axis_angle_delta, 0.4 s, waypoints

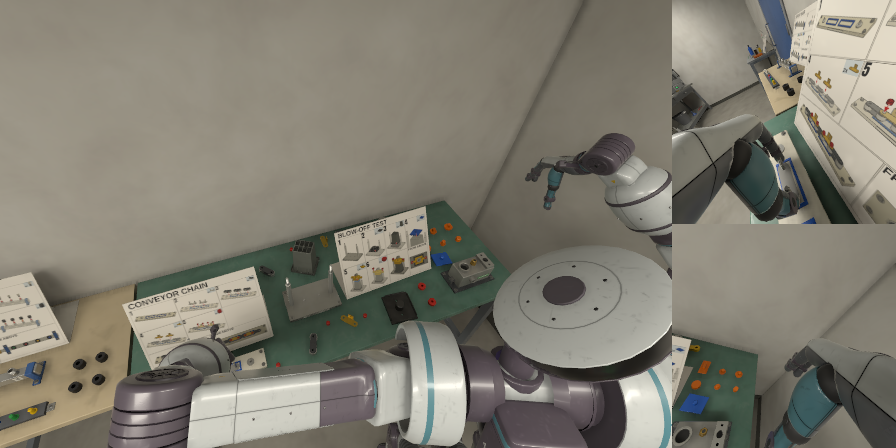R 667 -276 1340, 0 0 -100, 100 0 0, 119, tips 21 -14 152, 30 130 154, 6 130 155. L 133 851 894, 13 6 -99, 39 -92 0, 34, tips 22 -21 153, 21 -96 155, 8 -56 78. Base. Camera -167 371 2012, 68 3 -73, 6 -100 1

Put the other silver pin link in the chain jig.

right position: 0.0 0.0 0.0
left position: 0.0 0.0 0.3; rotation: 0.65 0.71 -0.27 0.1; gripper: 1.9; thumb: 0.0 -0.9 -0.1; index: 0.1 1.0 -0.1; middle: 0.0 0.0 0.0
base: 0.0 0.0 0.0
